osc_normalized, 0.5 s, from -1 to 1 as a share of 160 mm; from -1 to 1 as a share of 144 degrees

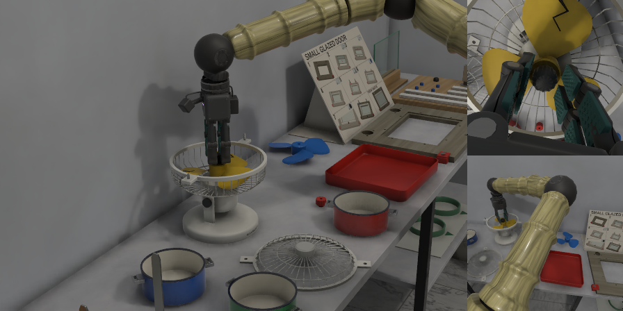R 844 -172 191, 0 -1 -100, 45 -89 1, 38. Camera 295 1286 822, 31 -87 -38, -95 -32 -2

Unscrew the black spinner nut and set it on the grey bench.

[-0.003, -0.018, 0.006, 0.000, -0.003, -0.383, 0.33]
